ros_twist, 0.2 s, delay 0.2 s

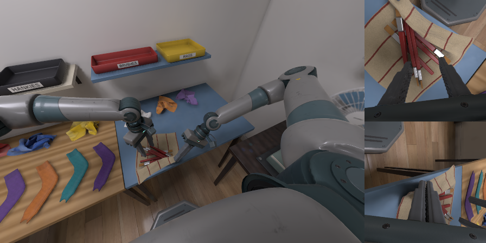R 378 -108 57, -11 71 -69, 18 70 69, 2. L 463 16 95, -7 -1 -100, -67 74 4, 54. Base. Head -23 49. Camera 127 -31 649, 60 -25 -76, -38 -92 0

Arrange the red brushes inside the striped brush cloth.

right_twist: {linear: {x: 0.000, y: -0.002, z: 0.000}, angular: {x: 0.00, y: 0.00, z: 0.00}}
right_gripper: {position: 0.000}
left_twist: {linear: {x: 0.015, y: -0.025, z: -0.008}, angular: {x: -0.02, y: -0.03, z: -0.10}}
left_gripper: {position: 0.054}
cmd_vel: {linear: {x: 0.000, y: 0.000}, angular: {z: 0.00}}
head: {pan: 0.00, tilt: 0.00}
